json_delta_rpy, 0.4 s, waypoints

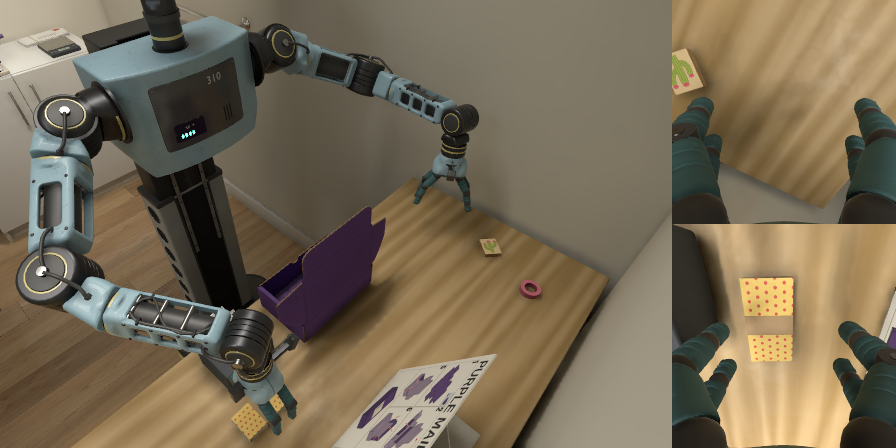R 542 -241 78, 0 0 -100, 100 0 0, 90, tips 18 -53 131, 19 53 131, -19 54 131, -19 -53 131. L 493 421 115, 9 -17 -98, -86 -50 1, 112, tips 19 66 131, 19 -66 131, -19 -66 131, -19 66 131. Base. Camera 864 -390 865, -49 52 -70, 73 68 0

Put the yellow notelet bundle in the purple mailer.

{"right": {"position": {"x": -7.1, "y": 0.3, "z": -25.0}, "rotation": {"roll": 0.3, "pitch": 0.1, "yaw": 0.3}, "grip": 0.65, "thumb": {"thumb_x": 0.0, "thumb_y": 8.4, "thumb_z": 0.1}, "index": {"index_x": 0.0, "index_y": -9.1, "index_z": 0.1}, "middle": {"middle_x": 0.0, "middle_y": -9.6, "middle_z": 0.1}, "ring": {"ring_x": 0.0, "ring_y": 9.1, "ring_z": 0.1}}, "left": {"position": {"x": 1.1, "y": 0.4, "z": 0.1}, "rotation": {"roll": -0.2, "pitch": 0.2, "yaw": -0.2}, "thumb": {"thumb_x": 0.0, "thumb_y": -0.1, "thumb_z": 0.0}, "index": {"index_x": 0.0, "index_y": 0.2, "index_z": 0.3}, "middle": {"middle_x": 0.0, "middle_y": 0.2, "middle_z": 0.3}, "ring": {"ring_x": 0.0, "ring_y": -0.2, "ring_z": 0.3}}, "base": {"forward": 0.8, "left": -0.3, "turn_left": 0.0}}
